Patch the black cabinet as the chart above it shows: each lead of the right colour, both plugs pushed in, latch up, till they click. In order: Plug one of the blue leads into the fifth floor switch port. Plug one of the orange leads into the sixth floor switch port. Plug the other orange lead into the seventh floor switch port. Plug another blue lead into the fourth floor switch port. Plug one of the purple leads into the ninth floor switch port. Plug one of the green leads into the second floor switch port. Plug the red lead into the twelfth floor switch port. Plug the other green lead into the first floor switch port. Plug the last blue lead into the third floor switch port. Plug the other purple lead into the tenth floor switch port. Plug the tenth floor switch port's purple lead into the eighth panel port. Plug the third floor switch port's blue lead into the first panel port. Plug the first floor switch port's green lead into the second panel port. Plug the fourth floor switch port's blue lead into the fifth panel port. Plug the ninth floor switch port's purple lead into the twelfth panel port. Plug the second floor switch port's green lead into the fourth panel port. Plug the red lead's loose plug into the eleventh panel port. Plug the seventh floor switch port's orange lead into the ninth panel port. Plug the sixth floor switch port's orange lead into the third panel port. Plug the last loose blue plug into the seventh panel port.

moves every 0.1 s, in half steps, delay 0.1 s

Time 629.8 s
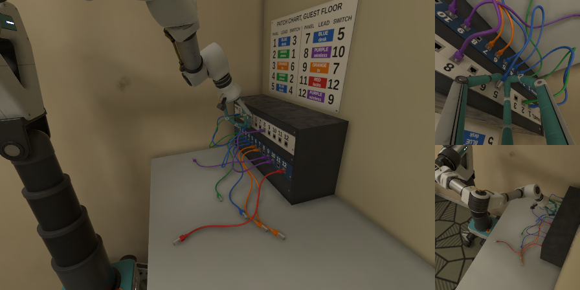C524 R523565447536586535443491582007t500479698i505502700m497501699e473464342

R498492512498522512500t500511497i482491492m516491492
R500490512503526504500t500512497i480490491m517490492e498496518
R500486512504526503500t500513496i479489490m518489491
R502484512502518500500
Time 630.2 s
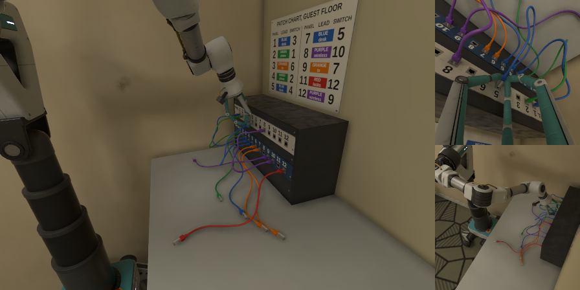C524 R523565448532590529455487588007t500480698i505502700m498501699e472461348

R502488512498510498500i479490490
R505492511499506496500m518490491
R505494509499506494500
R505494507501506494500
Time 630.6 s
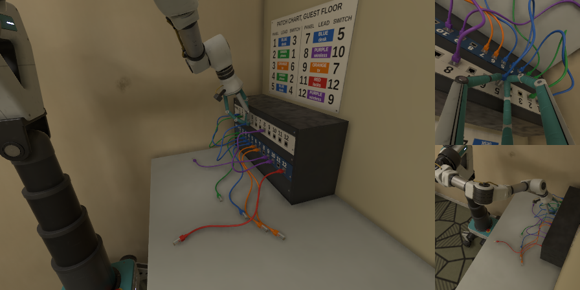C524 R523563449534590526463488592006t500479698i505501700m498501699e472460351

R505494507501506494500
hold
R501494506501502496500
hold
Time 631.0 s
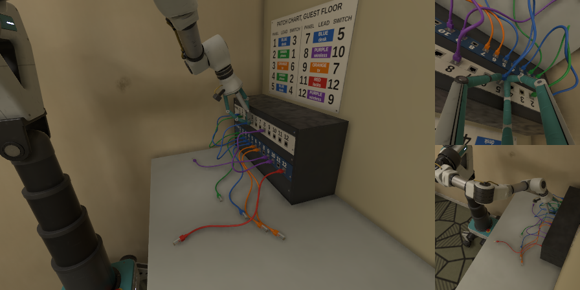C524 R524563449537590525466488593006t500480698i505501700m498501699e472460351

R501496504
R501496504
hold
Rt500495500i500502500m497502500
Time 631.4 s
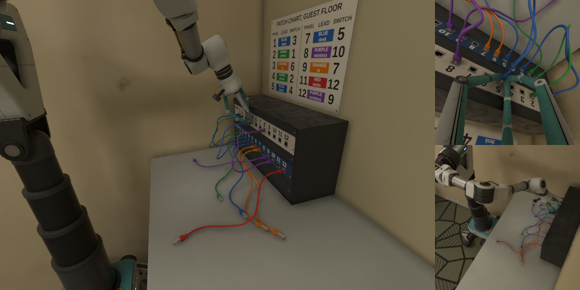C524 R524563449538589525466489593006t500480698i505501700m498501699e472460352

hold
Rt500495499
Rt500494500m498502501
Rm496504501
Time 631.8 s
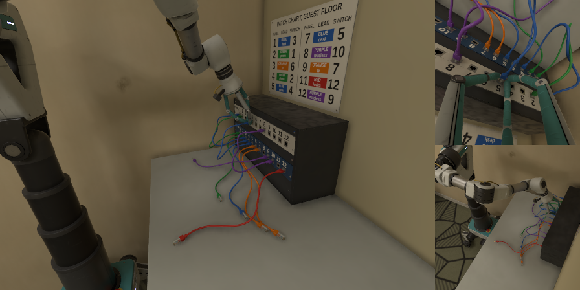C524 R525562450538589525466489593014t500473698i507503700m496502699e472460351

Rm495505501
Rm494504501
hold
Rt500501500m494501501
Rm493500502
Rm494498502
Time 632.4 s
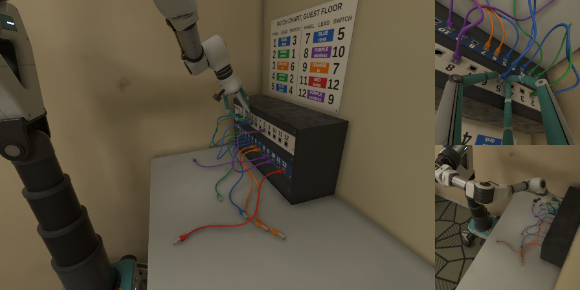C524 R524562450538589525466488593016t500471698i506503700m494504699e472460351

Rm494497502
Rm495496501
Rm496496500
R500498500500500500500t500500501i497498499m504498499
R492500497494496499500t500502501i496498499
R482502496488492498500t500503501
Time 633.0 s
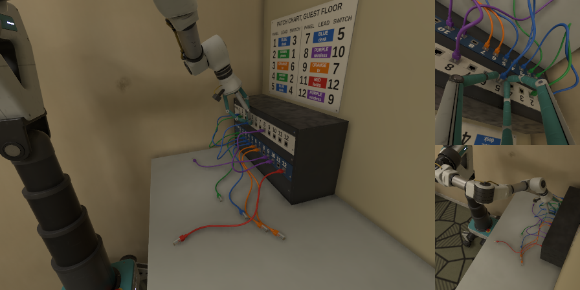C524 R525562450538589525465489593014t500471699i506502700m495502700e472460351

R472502494482488498500t500504501i497499500
R469502492480486497500t500505500
R477500493484490498500t500505500
Rt500506500
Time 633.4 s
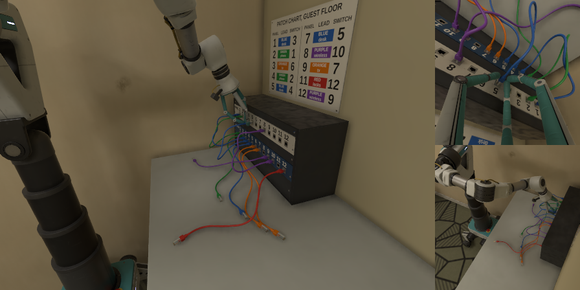C524 R521563448538590519459498591010t500477700i505502700m495501700e471458354

Rt500505500
Rt500505500
Rt500506500
Rt500501500
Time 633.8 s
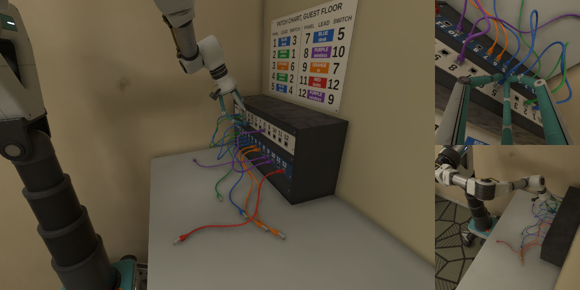C524 R520563447538591517458500591006t500483700i505502701m495501700e471457354

R498498502t500511496i483491492m516492493
Rt500526489i466481481m533482482
R498498500t500530487i461479476m538480477
R498498500i461479476m538480477
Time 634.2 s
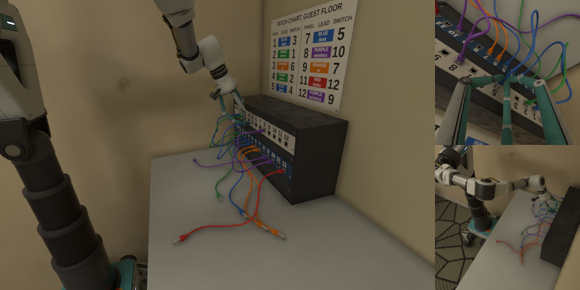C524 R520563447538591517458500591002t500486699i504501700m496500699e471457355

Rt500531486i459478474m540479475
R500498502t500535484i455476470m544477471
R501498504t500539481i451474465m548475466
R503498504
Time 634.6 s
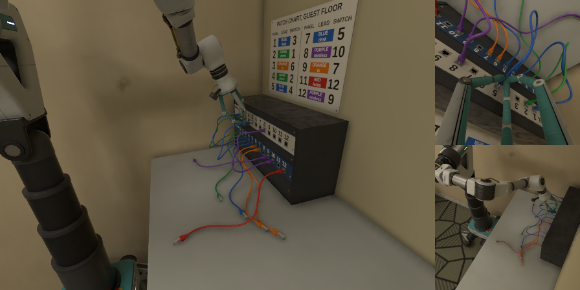C524 R520563447538591517458500591001t500486699i504500699m497499699e471457354

R507498505
R511498508500498498500
R515496508
R519496509e499500508
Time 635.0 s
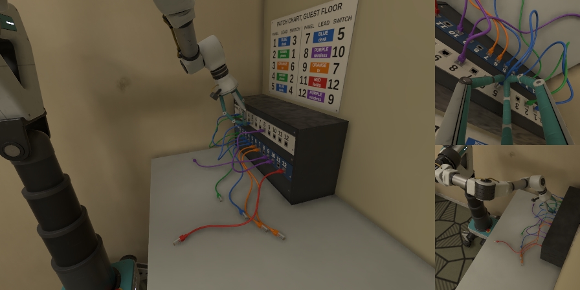C524 R521563447538591517458500591000t500486698i504500699m498499699e471458355

R521494509t500534485i456477471m542478472
R523494509t500528488i461480477m536481478
R523496509t500523491i467483482m530484483
R523494507t500519493i472486486m525487487
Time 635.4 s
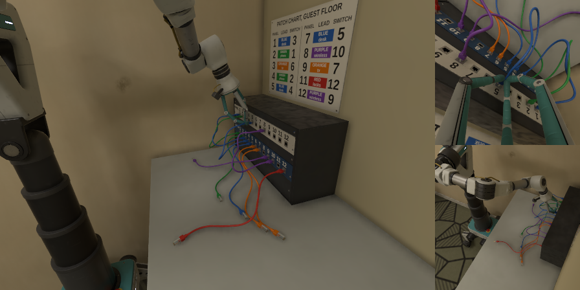C524 R522563448538591517458500591000t500486698i504500699m498500699e471458356

Rt500520492i471485485m526486486
R521494507t500521492i470484484m528485485
R516496504t500522491i468483482m529485484
R508496503t500524491i467483482m530484483
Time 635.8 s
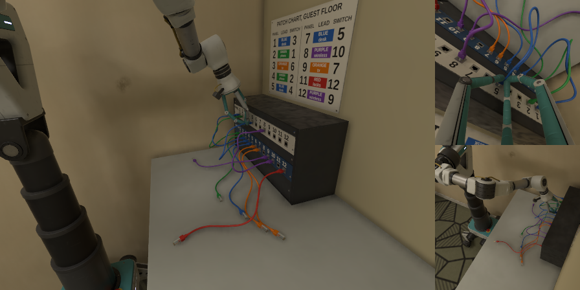C524 R523563448537591517458500591001t500486698i504501700m498500699e471458357

R502498502t500525490i466482481m531483482
R498498502t500526490i465481480m532483481
R496498499t500527489i464481479m534482480
R496498499t500528488i463480477m535482479
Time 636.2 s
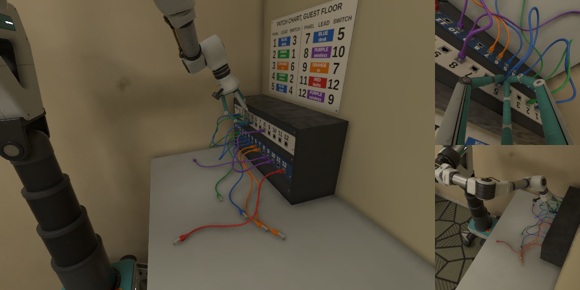C524 R522563448538591517458500591001t500486699i504500700m498500699e471458356

R496498501t500529488i461480477m536481478
R496498501t500530487i460479476m537480477
Rt500531487i459478475m538480476
Rt500532486i458478474m539479475
